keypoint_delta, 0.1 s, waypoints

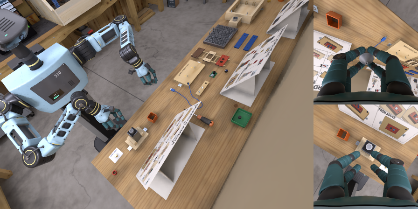R -319 665 359, 42 91 -4, -11 0 -99, 23, tips 19 -20 131, 19 19 131, -19 20 131, -19 -20 131. L -145 667 609, 38 91 -14, 19 7 98, 3, tips 19 11 130, 19 -8 130, -19 -7 130, -19 9 130. Base. Camera 861, -15 82 55, 98 18 0

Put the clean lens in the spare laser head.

R500501502502499492502498501t500501500i500500500m500500500r500500500 L501500501499500495500501504t498492496i505515492m504511495r505486493 B476440502
